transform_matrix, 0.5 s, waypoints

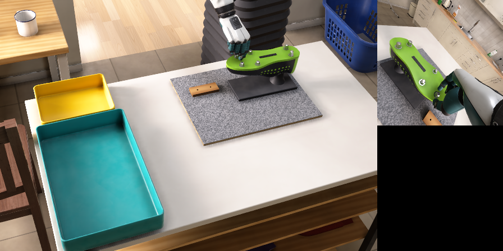R 530 -414 1012, -1 -1 -100, 98 18 -1, 12, tips 15 28 124, 15 66 126, 6 43 74, -10 40 65, -21 40 59. Base. Camera 1707 -1241 2097, -62 34 -71, 45 89 4
matrix: -0.179 0.984 -0.006 0.530 0.984 0.179 -0.012 -0.414 -0.011 -0.008 -1.000 1.012; gripper: 0.012; thumb: 0.015 0.028 0.124; index: 0.015 0.066 0.126; middle: 0.006 0.043 0.074; ring: -0.010 0.040 0.065; little: -0.021 0.040 0.059
base: 0.000 0.000 0.000

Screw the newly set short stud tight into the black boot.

matrix: -0.907 0.421 -0.001 0.531 0.421 0.907 -0.001 -0.415 0.000 -0.001 -1.000 1.012; gripper: 0.009; thumb: 0.015 0.031 0.125; index: 0.015 0.060 0.126; middle: 0.006 0.044 0.074; ring: -0.010 0.040 0.066; little: -0.021 0.039 0.060
